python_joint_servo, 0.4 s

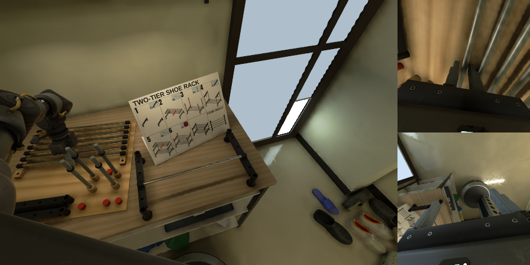R joints 151 59 -133 126 -84 29 -155, 382 -420 394, 0 0 -100, -84 -54 0, 110. L joints 75 49 -133 35 -64 40 14, 413 653 28, -28 -11 -95, 89 35 -30, 21. Torso joints 843. Head 13 49. Camera 126 17 705, 64 14 -76, 22 -98 0
right.servo_j([2.635, 1.028, -2.321, 2.202, -1.465, 0.514, -2.708])
right.gripper.move(0.110)
left.servo_j([1.312, 0.852, -2.314, 0.616, -1.125, 0.690, 0.247])
left.gripper.move(0.021)
torso.move(0.843)
head.move(0.221, 0.861)

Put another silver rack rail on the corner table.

left.servo_j([1.311, 0.850, -2.316, 0.614, -1.124, 0.692, 0.245])
left.gripper.move(0.000)
